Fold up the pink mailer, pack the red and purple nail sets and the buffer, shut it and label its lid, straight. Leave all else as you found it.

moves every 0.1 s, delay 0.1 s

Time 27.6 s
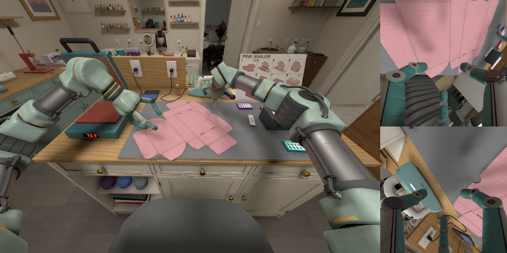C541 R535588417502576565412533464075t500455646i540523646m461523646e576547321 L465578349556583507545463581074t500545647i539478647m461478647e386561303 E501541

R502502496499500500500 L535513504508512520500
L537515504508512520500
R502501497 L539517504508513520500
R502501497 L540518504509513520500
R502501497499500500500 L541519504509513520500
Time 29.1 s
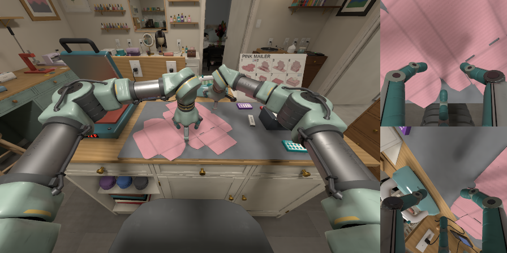C541 R536591415502578563412532463075t500455646i540523646m461523646e577548321 L498595354501598521588490547074t500545647i539478647m461478647e430542324 E501541

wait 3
L499498499
hold
hold
R500507499 L499507497
R500515500 L499516497
R500520500 L499520497
R500518499 L499519498e502518502
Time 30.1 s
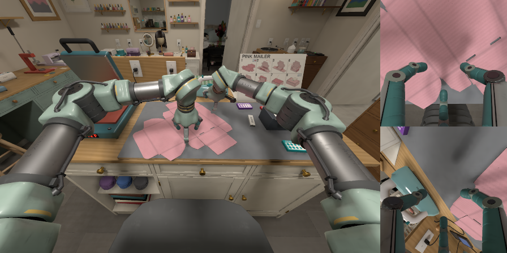C541 R536593415502578563412532463075t500455646i540523646m461523646e577549321 L498597353501598521588490546074t500545647i539478647m461478647e430544324 E501541

R500513498 L500514499e500514501
R500509497 L500509499e501511501
R499504496499500500500 L500504501e503506501
R498503495 L499502503e503505501
R499502493498500500500 L498502505
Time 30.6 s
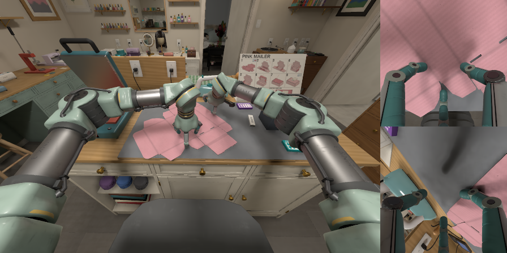C541 R536598415502578563412532463073t500455646i538522646m461523646e577552321 L498602353501598520588490547074t500545647i539478647m462478646e429548325 E501541

R500501491497500500500i503502501 L495502505
R505501487495500500500i505504501 L491502503
R509502482493500500500 L487502500
R514503476490500500500i508505501 L481502499m505499501
R516504469488500500500i511504501 L477502499m505498501
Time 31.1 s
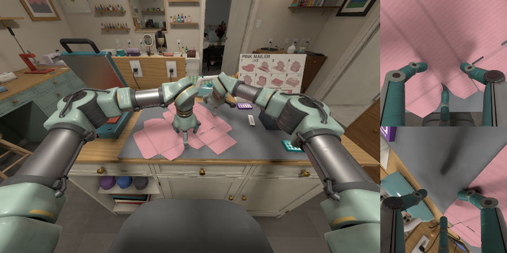C541 R536599412502581559412530462070t500455646i533520646m461523646e579551321 L496602355501598520588490547076t500545647i539478647m457480646e428549325 E501541

R517504462485500500500i512505501 L472502500501500501500m505497501
R517505457483500500500i514505501 L470502501m504496501
R515506454482500500500i515505501 L469502504m503494501
R512506452482500500500i516506501 L469502506
R508507451482500500500i515506501 L470502509m502492502
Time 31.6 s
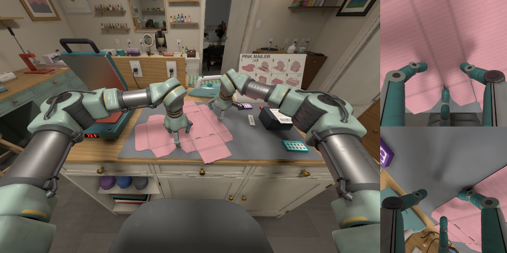C541 R543600397501590543412521457071t500455646i535521646m461523646e587548318 L487603355501598520588490547072t500545647i539478647m461483646e419548322 E501541

R504507450482500500500i515507501 L471502511m502491502
R501506449486500500500i515508501 L472502513m502491501
R497505447490499500500i516509501 L473502515m502490501
R493504447 L475503518m503490501
R490503447i516510501 L477503520
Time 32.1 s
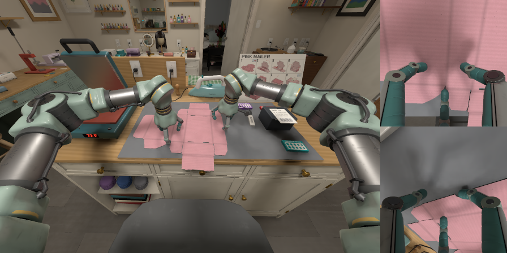C541 R544602378501597524412512454072t500455646i537520646m461523646e594545315 L476602359501598519588490547074t500545647i539478647m460480647e411548320 E501541

R486503448 L479503521m504492500
R482503449 L480503523m506493500
R478503451i515511501 L483504525
R475503453 L485503527m508496500
R472503455 L488504527m509498500
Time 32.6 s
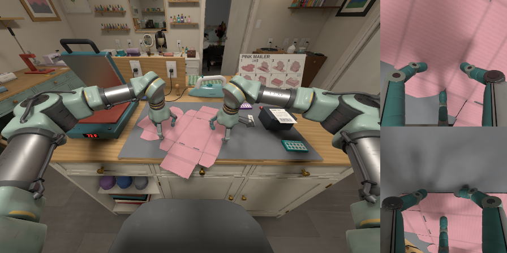C541 R539602359500598522412511453073t500455646i539520646m461523646e600545312 L469602368501598519588490547078t500545647i539478647m457473647e409548319 E501541

R470503458i515513501 L491504528m511500500
R467503460i514514501 L494503529m511502500
R464504463 L497503530504501501500m512504500
R462506466i513515501 L500502529507501500500m513505500
R460507469 L502501528509500500500m512505500
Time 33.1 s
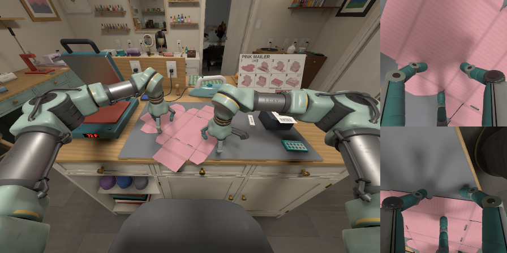C541 R527602343501598521413511453074t500455646i541519646m461523646e595544315 L466602378500598519588491547078t500545647i539478647m459470646e413547321 E501541

R457508472 L505500527511500500500m510506500
R456507475i511520501 L508500526512500500500m508507500
R457505481i502510500 L511499524511500500500m506507499
R461499486i491494499 L512499522511500500500m504507500
R468499490i489489499 L513499518509500500500m501507500
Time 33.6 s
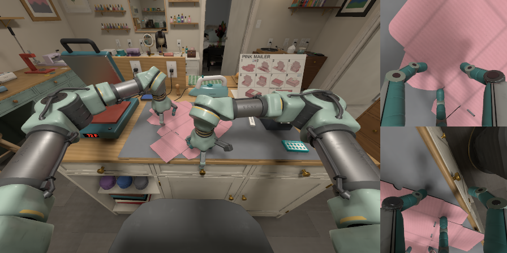C541 R511604333501598521413511453085t500455646i551534647m461523646e581546320 L469601389501596530588485546072t500545647i539478647m468473646e418548322 E501541

R474499493 L512498513508500500500m497504501e511510504
R481498495 L510499509m496504501e510508503
R487498497i498498500 L507499506504500500500m494504501e507507502
Lm493504501
Lm492504501
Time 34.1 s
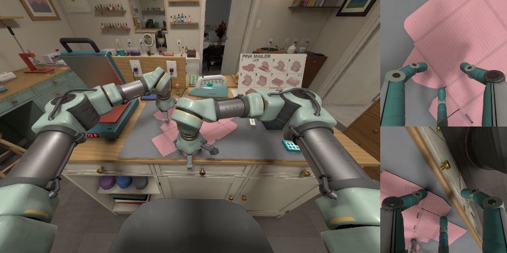C541 R501604330501598521412511453075t500455646i540523646m461523646e570545323 L473600394500593538588482544070t500545647i539478647m469477646e422549323 E501541

R501499498 L501501501m491504500
R502500496 L500501501m491504500
R502499496 Lm490504500
hold
Lm491503501
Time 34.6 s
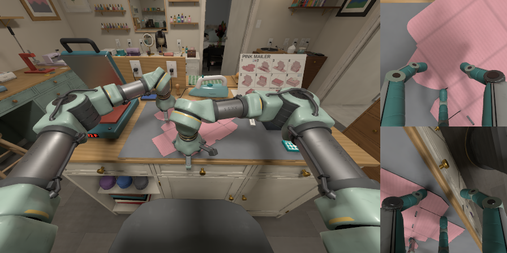C541 R500604329501598521412511453074t500455646i539523646m461523646e569546323 L473600395500592539588481544072t500545647i539478647m464479646e422550323 E501541

hold
Lm491502501
Lm490502501
hold
Lm490501502
R501500500
Lm489501502
hold
Lm489500501
R501499499
hold
Lm488500500
R501495499 Lm488499500
R501487499
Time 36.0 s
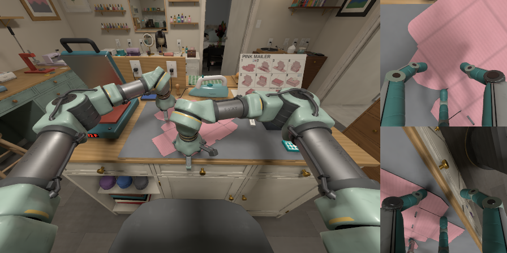C541 R500604329501598521412511453074t500455646i539523646m461523646e570546323 L472600396500592539588481544073t500545647i539478647m462479647e422550323 E501541

R506478504
R514470513501500500500 Lm488499501
R525471525503501500500
R536478537505500500500 L503503498501500500500
R543486545506500500500 Lm488498501
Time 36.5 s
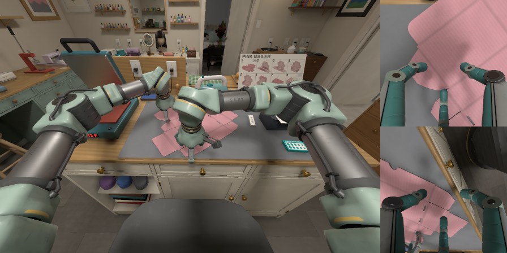C541 R504597333501598522412511453074t500455646i539523646m461523646e573540321 L473600396500592539588481544073t500545647i539478647m462478647e422550323 E501541

R548492549506500500500
R549494551506500500500 Lm487498501
R549494551506500500500
R549494551507500500500
R549494551507500500500 Lm487498500
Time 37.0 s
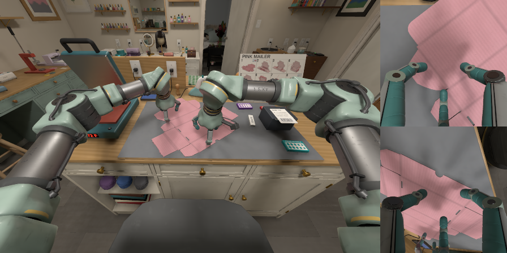C541 R522593352500596530412515454074t500455646i539523646m461523646e589538316 L472600396500592539588481544074t500545647i539478647m461478647e422550323 E501541

R549494551507500500500
R549494551507500500500
R548496551506501499500
R548499551 L502503497
R547502551503500500500 Lm487498501
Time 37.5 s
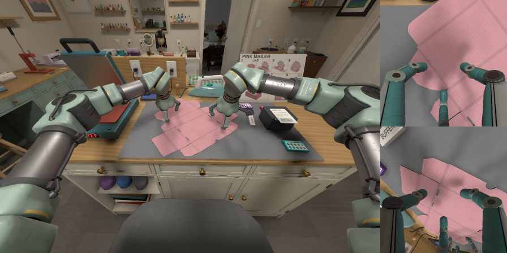C541 R541591373500593538412519456074t500455646i539523646m461523646e599540311 L472600396500592539588481544074t500545647i539478647m461478646e422550323 E501541

R547505550502500500500
R541506543
R532504533
R520503521
hold
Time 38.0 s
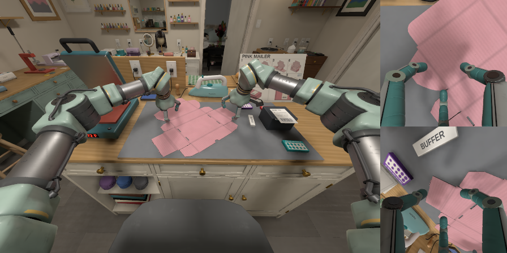C541 R559593392501592540412520456074t500455646i539523646m461523646e600543312 L472600396500592539588481544074t500545647i539478647m461477646e422550323 E501541

R504500503
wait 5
R499498499
hold
hold
R500507499
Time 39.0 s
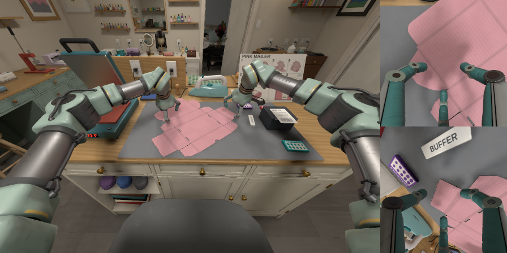C541 R562593395501592540412520456074t500455646i539523646m461523646e599544312 L472600396500592540588481544074t500545647i539478647m461477646e422550323 E501541

R502515498
R502520498
R502518499
R500514499
R499509499 L501503497
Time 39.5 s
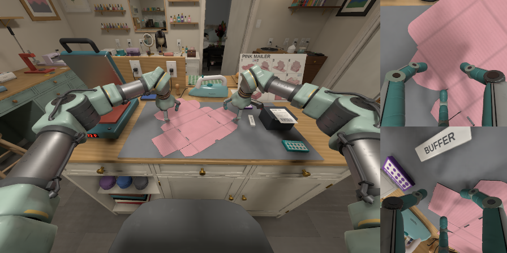C541 R562598395501592540412520456074t500455646i539523646m461523646e600547312 L472600396500592540588481544074t500545647i539478647m461477646e422550323 E501541

R497505499 L496503496499500499500
R495503499 L491504495
R494503498499500500500 L491504496m487497501
R492503495498500500500i500502501 L493503498
R490503489496500500500i500504501 L493503499m488494501
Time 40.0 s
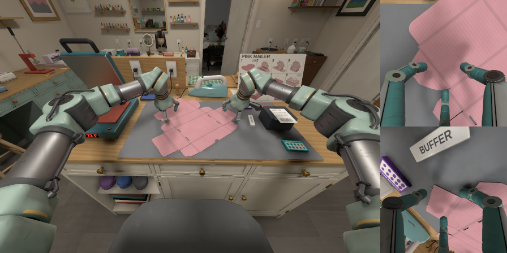C541 R561600395501592540412520456073t500455646i539520646m461523646e599548313 L470600396501592539588481544074t500545647i539478647m459483646e420550323 E501541

R488504482494500500500 L492503499m488493501
R486504473491500500500i503508502 L489503499m489491501
R484504466488500500500i505509502 L488503500m491489501
R483504458487500500500i507511502 L488503500m492488501
R481505453488500501500i508512502 L489503501m494487501
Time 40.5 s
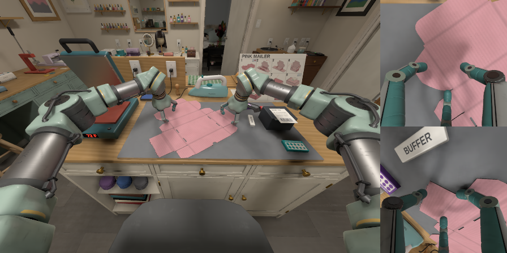C541 R557602388501595532412516454070t500455646i534516646m461523646e598547313 L468600396501592538588480544075t500545647i539478647m455485647e418550322 E501541

R481504450i508514502 L491503501501500501500m495488501
R481503448i509515502 Lm496488501
R483503447497501500500i510516501 L498504500m497489501
R484502447i511516501 L501504499m499489501
R485503447i512516501e514499491 L505504498m500489501
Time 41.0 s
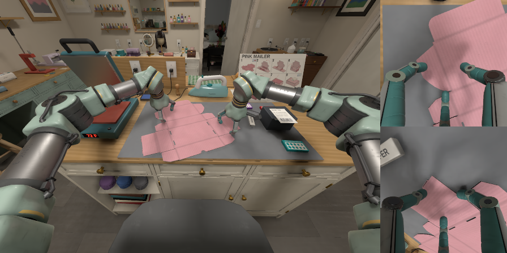C541 R550602370500598522412511453070t500455646i535518646m461523646e603546310 L465600396501592539588481544077t500545647i539478647m456479647e417550322 E501541

R486503447i513515501 L508504497m499490500
R488503449i513514501 L512504497m498492500
R491503453i515513501 L514504496m497495500
R493503459i516512501 L515504496m496495500
R495503466i517512501 L514503496m494499501
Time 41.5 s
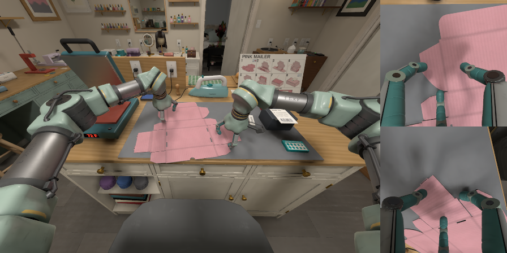C541 R546602350501598521412511453072t500455646i534524646m461523646e608545307 L469600396500592539588481544075t500545647i539478647m465469646e419550323 E501541

R497503474i518511501 L512502496m491501502
R498503481i518511501 L509502496m489504502
Ri519510501 Lm488505502
Lm487507502
R502504494i519509500 L502502499m486508502
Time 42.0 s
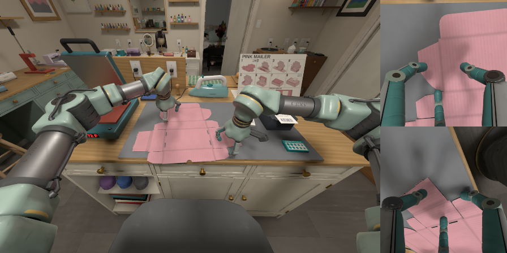C541 R544602342501598521412511453073t500455646i536525646m461523646e610545305 L473600395500592539588482543075t500545647i539478647m468467646e422550323 E501541

R503504494 L501503500m486508501
Ri518507500 L501503500m486508501
R503504495 Lm486508501
Ri517505500 Lm487509501
Ri516504501 Lm487509501
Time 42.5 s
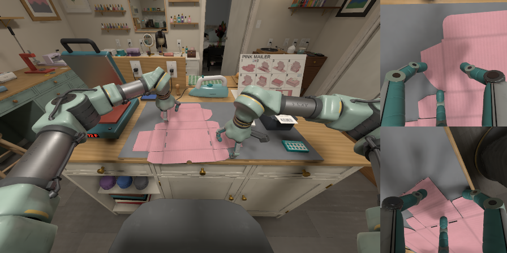C541 R544602341500598521412510453076t500455646i540527646m461523646e611545305 L472600396500592539588482543075t500545647i539478647m464471646e422549324 E501541

Ri515503501 Lm487509500
Ri513502501 Lm487510500
Ri512500501 Lm487510500
Ri510500501
Ri508499501
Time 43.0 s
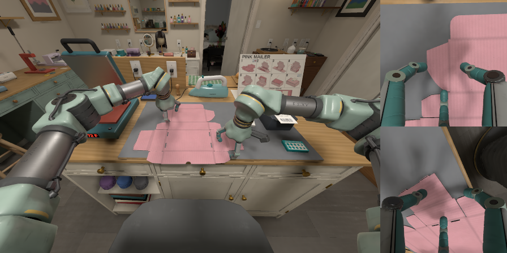C541 R545602340500598520412510454079t500455646i544527647m461523646e611545305 L472600396500592539588482543074t500545647i539478647m459479647e422550324 E501541

Ri506498501
R503502498i504498501 L503501498m491504500
R505495497i502497501 L502497498
R507488498503497501500i501496501 L501493498m492503500
R507481502505493503500i500496500 L500489496m493503500
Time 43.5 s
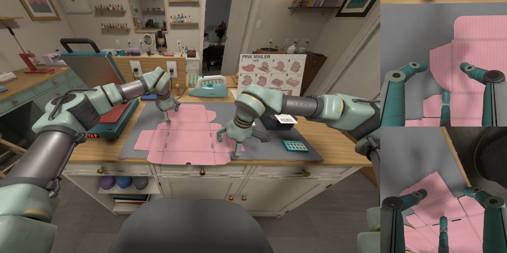C541 R545601340501598519412510454080t500455646i547525648m461523646e611544305 L472600395500592539588481543076t500545647i539478647m456483647e422549323 E501541

R503478506507488505500i494498499 L500486492t500497500i496502500m506496500
R500481511509484506500i492499499 L500485487t500490498i488507497m519500498
R497486514510481507500 L501487481t500482496i478513494m530506494
R496490517511480508500 L503490476t500499500i501500500m505498500
R496491519511479509500 L506493471t500503502i505497503m498497502
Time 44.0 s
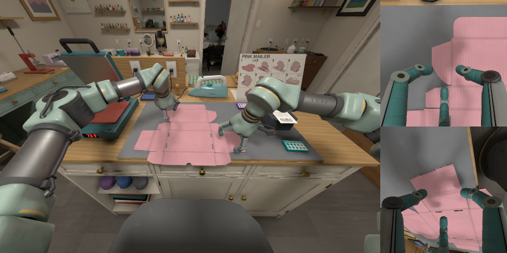C541 R545595344489595529422509439075t500455646i540522647m461523646e616543300 L472596391501592539588481544045t500533644i525486643m473486644e419547322 E501541

R496491519511479509500i499500500 L508495466501499500500i509494503
R496491519511479509500 L510496462t500499501i501499501m500499501
R496491518511480508500 L510497459
R496491518511480508500 L510497459t500499500
R496492518510480509500 L510498459t500491498i488507497m511507497
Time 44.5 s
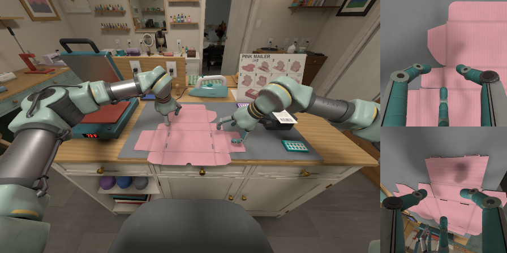C541 R543591352468588536441512420074t500455646i539522647m461523646e621549295 L476594377500591540588480544057t500537647i532482647m468481647e414545320 E501541

R495491519510479509500 L511498459500500500500t500496500i497502500m503502500e497501499
R495492519510479509500 L511498459t500495500i497502500m503502500
R495491519511480509500 L511497459t500492498i491505497m509505497
R495491519511480509500 L510498459t500497500i498501500m502501500
R495491519511480509500 L510497459t500496501i498501501m502501501
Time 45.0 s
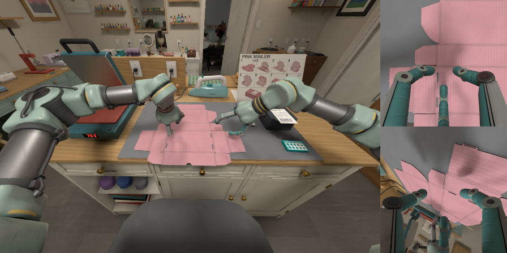C541 R541588360447577535465518408074t500455646i539522647m461523646e623554293 L480594361500591541588480544037t500527645i523487645m477487645e412544320 E501541

R495491519511479508500 L510497459501500500500t500500501i500500501m500500501
R495492520511479508500 L510497459t500490496i488507495m512507495
R495492520511480508500 L510498459t500496500i497502501m503502501
R495492520511480509500 L511498459500499500500t500497501i499501502m501501502
R495491519511480509500 L511498459t500500502i501499503m499499503
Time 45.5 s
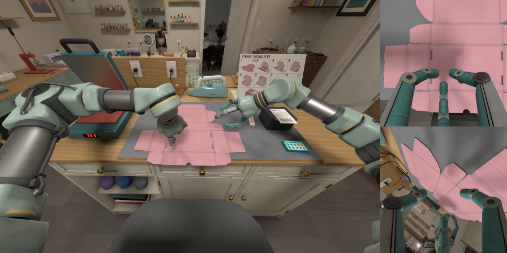C541 R539585368430566528489529405074t500455646i539522647m461523646e621560295 L485593345500591542588480544025t500521645i517490645m483490645e414541320 E501541

R495491519511479509500 L510499460t500497501i497502501m503502501
R494491519511479509500 L509501463t500498499i496502498m504502498
R493493521511479509500 L508503467t500489496i486508493m514508493
R493497522510480508500 L507506470t500498499i497502499m503502499
R492505523509483507500 L505508476t500488495i486508492m514508492
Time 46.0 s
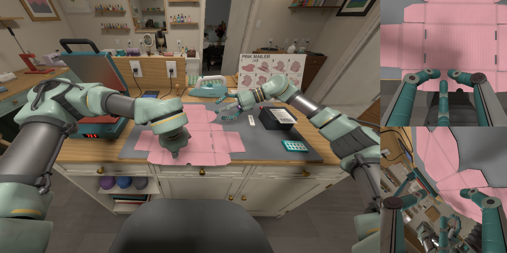C541 R537582376416553514512543410074t500455646i539522647m461523646e613563302 L489594330500591542587480545010t500515644i511494643m489494643e420539322 E501541

R491515522507487505500 L504511483t500502503i504498504m496498504
R492522519505492504500 L502512490t500496499i495503498m505503498
R493523515 L500513494t500489494i485508491m515508491
R495518510 L499511497t500503502i505497503m495497503
R497511504
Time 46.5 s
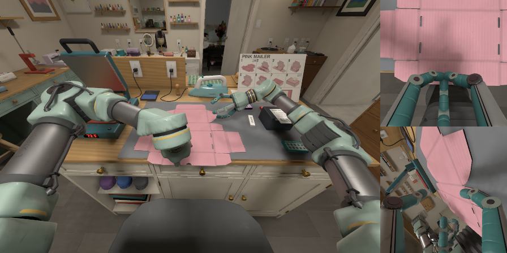C541 R534589384412546505522550416074t500455646i539522647m461523646e599566311 L490598325500591542587480545000t500509643i506498642m494498642e425542323 E501541

hold
L500500498501500500500t500503501
R499499499
hold
hold
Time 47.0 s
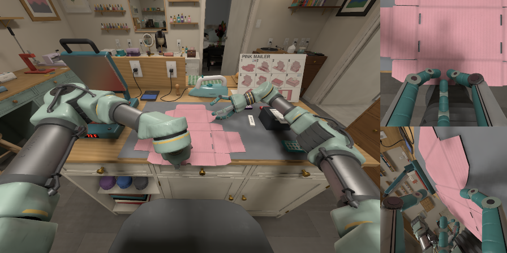C541 R534591386412546505522551416074t500455646i539522647m461523646e597567312 L490600324500591542587480545015t500516647i514493647m486493647e425543324 E501541

hold
hold
L499498500
R498497497 L498498500e495506500
hold
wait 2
